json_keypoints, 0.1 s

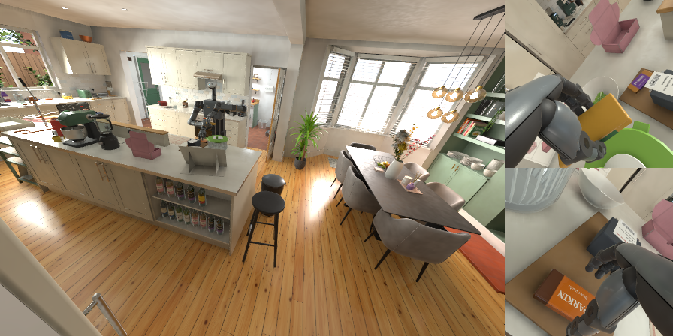R 386 -4 976, 1 1 -100, 100 4 1, 80, tips 17 -1 124, 28 94 125, 6 95 125, -17 95 121. L 569 205 1262, 1 0 -100, -90 43 -1, 49, tips 17 -14 123, 26 -79 125, 6 -79 124, -15 -78 121. Base. Camera 2381 1131 1790, -86 -18 -48, -25 96 9
{"right": {"points": [384.5, -4.4, 1096.4, 335.8, -5.8, 976.0, 435.4, -1.6, 976.9], "thumb": [16.6, -1.5, 123.9], "index": [27.9, 94.4, 124.8], "middle": [5.6, 95.1, 124.8], "ring": [-16.9, 95.3, 121.2]}, "left": {"points": [567.6, 205.0, 1382.1, 537.8, 219.7, 1261.7, 599.9, 189.9, 1262.4], "thumb": [16.9, -13.7, 123.4], "index": [26.5, -79.2, 124.5], "middle": [5.6, -78.9, 124.1], "ring": [-15.4, -78.4, 121.3]}, "base": [0.0, 0.0, 0.000]}

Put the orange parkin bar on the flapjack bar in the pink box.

{"right": {"points": [382.1, -3.1, 1075.3, 333.2, -4.9, 954.9, 433.1, 0.1, 955.8], "thumb": [16.8, -1.3, 123.4], "index": [27.9, 95.0, 124.7], "middle": [5.6, 95.5, 124.4], "ring": [-17.0, 94.9, 121.2]}, "left": {"points": [567.2, 204.9, 1382.5, 544.3, 216.3, 1262.3, 592.8, 193.1, 1262.8], "thumb": [18.2, -28.7, 121.3], "index": [26.5, -71.2, 123.6], "middle": [5.6, -74.1, 123.1], "ring": [-16.4, -76.5, 121.2]}}
